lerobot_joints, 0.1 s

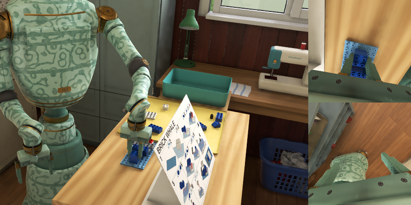R joints 3 -1 -6 96 36 -114 43, 357 -203 714, 0 0 -100, 0 -100 0, 110. L joints 63 11 -62 53 85 -103 18, 568 126 842, 0 0 -100, -77 -64 0, 31. Torso joints 368. Base. Camera 1485 -445 1579, -74 52 -43, 55 84 7
{"right_j1.pos": 3.0, "right_j2.pos": -1.3, "right_j3.pos": -5.7, "right_j4.pos": 95.5, "right_j5.pos": 36.1, "right_j6.pos": -114.0, "right_j7.pos": 43.1, "right_grip.pos": 100, "left_j1.pos": 62.8, "left_j2.pos": 10.6, "left_j3.pos": -62.3, "left_j4.pos": 52.9, "left_j5.pos": 85.0, "left_j6.pos": -103.3, "left_j7.pos": 17.8, "left_grip.pos": 28, "t1.pos": 367.9, "forward.pos": 0.0, "left.pos": 0.0, "turn_left.pos": 0.0}

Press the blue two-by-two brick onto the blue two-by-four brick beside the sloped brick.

{"right_j1.pos": 3.4, "right_j2.pos": -1.3, "right_j3.pos": -5.6, "right_j4.pos": 95.1, "right_j5.pos": 36.1, "right_j6.pos": -114.0, "right_j7.pos": 43.1, "right_grip.pos": 100, "left_j1.pos": 62.4, "left_j2.pos": 9.4, "left_j3.pos": -62.5, "left_j4.pos": 49.6, "left_j5.pos": 83.4, "left_j6.pos": -100.7, "left_j7.pos": 15.2, "left_grip.pos": 0, "t1.pos": 367.4, "forward.pos": 0.0, "left.pos": 0.0, "turn_left.pos": 0.0}
